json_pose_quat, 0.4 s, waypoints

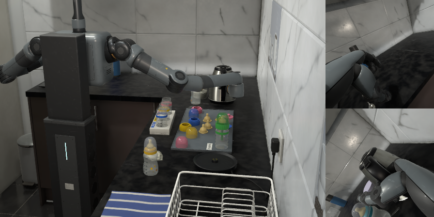R 479 -611 139, 44 89 -6, 89 -45 -13, 14, tips 46 4 121, 23 40 115, 6 29 104, -11 26 82. L 504 188 195, 24 -38 -89, -91 24 -34, 68, tips 16 -4 123, 27 -88 125, 6 -89 125, -13 -40 67. Base. Camera -1730 -929 727, 91 26 -32, 27 -96 -1
{"right": {"position": [0.479, -0.611, 0.139], "rotation": [0.400, -0.642, -0.342, -0.557], "gripper": 0.014, "thumb": [0.046, 0.004, 0.121], "index": [0.023, 0.040, 0.115], "middle": [0.006, 0.029, 0.104], "ring": [-0.011, 0.026, 0.082]}, "left": {"position": [0.504, 0.188, 0.195], "rotation": [0.016, 0.571, -0.788, 0.229], "gripper": 0.068, "thumb": [0.016, -0.004, 0.123], "index": [0.027, -0.088, 0.125], "middle": [0.006, -0.089, 0.125], "ring": [-0.013, -0.040, 0.067]}, "base": [0.000, 0.000, 0.000]}

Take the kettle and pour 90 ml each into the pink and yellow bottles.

{"right": {"position": [0.482, -0.609, 0.156], "rotation": [0.403, -0.643, -0.345, -0.552], "gripper": 0.018, "index": [0.024, 0.040, 0.115], "middle": [0.006, 0.035, 0.109], "ring": [-0.012, 0.023, 0.066]}, "left": {"position": [0.505, 0.188, 0.195], "rotation": [0.017, 0.568, -0.790, 0.229], "thumb": [0.017, -0.005, 0.123], "index": [0.028, -0.089, 0.125], "ring": [-0.013, -0.040, 0.065]}, "base": [0.000, 0.000, 0.002]}
